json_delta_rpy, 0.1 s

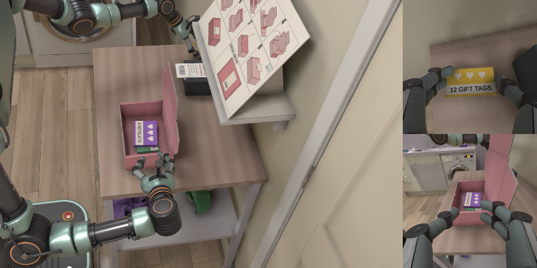R 459 -152 961, -1 95 -31, 100 1 0, 33, tips 0 -26 146, 12 24 147, -12 24 147. L 730 454 856, 63 -10 -77, -26 -96 -8, 68, tips 0 47 145, 12 -32 146, -12 -45 147. Base. Camera 345 -886 1967, 21 61 -76, 97 -20 10

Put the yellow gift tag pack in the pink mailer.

{"right": {"grip": 0.25}, "left": {"position": {"x": -0.5, "y": 0.2, "z": 0.6}, "grip": 0.42, "thumb": {"thumb_x": 0.0, "thumb_y": -2.1, "thumb_z": 0.0}, "index": {"index_x": 0.0, "index_y": 1.4, "index_z": 0.0}, "middle": {"middle_x": 0.0, "middle_y": 1.7, "middle_z": -0.7}}}
